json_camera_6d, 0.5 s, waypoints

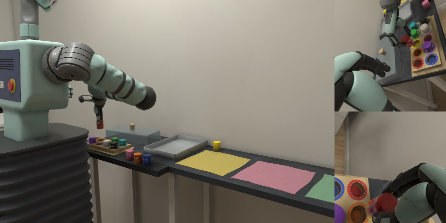R -327 49 1492, 3 98 17, -15 -17 97, 26, tips 12 20 104, 18 58 105, 3 59 106. L -537 -78 1561, 2 98 19, -99 0 10, 81, tips 13 10 103, 18 -89 104, 3 -90 105. Base. Camera 429, -2 -98 -18
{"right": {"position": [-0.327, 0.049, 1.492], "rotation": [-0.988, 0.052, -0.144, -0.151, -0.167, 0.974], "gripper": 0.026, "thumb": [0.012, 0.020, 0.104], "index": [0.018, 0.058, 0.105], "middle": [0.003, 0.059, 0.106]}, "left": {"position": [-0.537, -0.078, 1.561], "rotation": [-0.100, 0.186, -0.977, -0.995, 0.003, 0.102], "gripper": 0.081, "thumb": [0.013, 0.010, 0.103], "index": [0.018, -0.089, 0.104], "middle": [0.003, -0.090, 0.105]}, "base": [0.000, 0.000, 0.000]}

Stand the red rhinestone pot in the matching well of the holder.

{"right": {"position": [-0.367, 0.074, 1.533], "rotation": [-0.993, 0.046, -0.109, -0.115, -0.179, 0.977], "gripper": 0.011, "thumb": [0.013, 0.034, 0.101], "index": [0.018, 0.050, 0.104], "middle": [0.004, 0.052, 0.104]}, "left": {"position": [-0.537, -0.078, 1.561], "rotation": [-0.100, 0.187, -0.977, -0.995, 0.003, 0.102], "gripper": 0.081, "thumb": [0.013, 0.010, 0.103], "index": [0.018, -0.089, 0.104], "middle": [0.003, -0.090, 0.105]}, "base": [0.000, 0.000, 0.000]}
